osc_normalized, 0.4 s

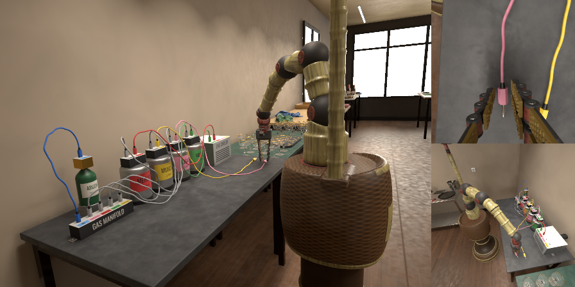R 463 -494 799, 1 -1 -100, 98 22 1, 28. Base. Camera -141 1105 1265, 50 -84 -21, -87 -50 -6

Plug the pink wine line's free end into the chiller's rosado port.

[0.000, 0.000, -0.096, 0.000, 0.000, 0.000, 0.58, 0.000, 0.000, 0.000]
